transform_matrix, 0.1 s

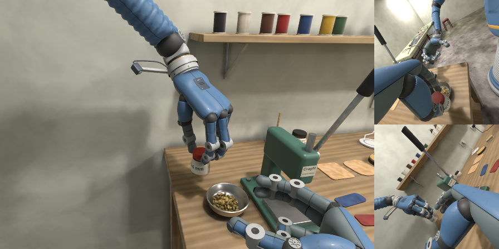R 570 -164 173, 3 100 -3, 100 -3 -5, 104, tips 26 10 198, 42 140 200, 11 140 200, -19 64 106. L 708 36 159, 5 -1 -100, 20 98 0, 36, tips 26 -42 198, 41 -104 199, 12 -104 200, -19 -69 90. Camera 226 -229 480, 77 50 -40, 55 -83 2
right matrix: 0.048 0.999 0.025 0.570 0.033 -0.027 0.999 -0.164 0.998 -0.047 -0.034 0.173; gripper: 0.104; thumb: 0.026 0.010 0.198; index: 0.042 0.140 0.200; middle: 0.011 0.140 0.200; ring: -0.019 0.064 0.106
left matrix: -0.979 0.201 0.047 0.708 0.200 0.980 -0.010 0.036 -0.048 -0.001 -0.999 0.159; gripper: 0.036; thumb: 0.026 -0.042 0.198; index: 0.041 -0.104 0.199; middle: 0.012 -0.104 0.200; ring: -0.019 -0.069 0.090

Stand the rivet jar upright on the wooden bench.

right matrix: 0.044 0.999 0.016 0.565 0.026 -0.017 1.000 -0.169 0.999 -0.043 -0.026 0.182; ring: -0.019 0.064 0.107
left matrix: -0.988 -0.138 0.065 0.758 -0.138 0.990 0.004 0.070 -0.065 -0.005 -0.998 0.149; gripper: 0.021; thumb: 0.031 -0.073 0.189; index: 0.038 -0.087 0.194; middle: 0.012 -0.090 0.195
